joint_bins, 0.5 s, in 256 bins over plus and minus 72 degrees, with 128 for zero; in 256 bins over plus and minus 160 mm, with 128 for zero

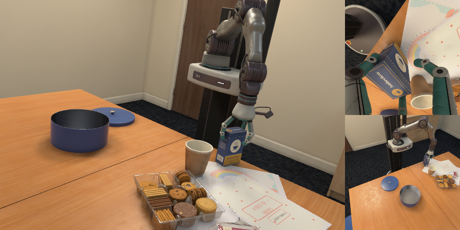R joints -47 55 95 30 35, 335 297 110, 0 0 -100, 98 21 0, 77, tips 0 -54 124, 27 16 122, -44 25 123. Torso joints 654. Camera 1258 684 489, -77 -56 -32, -62 77 15

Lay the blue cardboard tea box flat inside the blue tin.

148 108 148 116 136 146 128 121 128 137 133 129 119 133 129 128
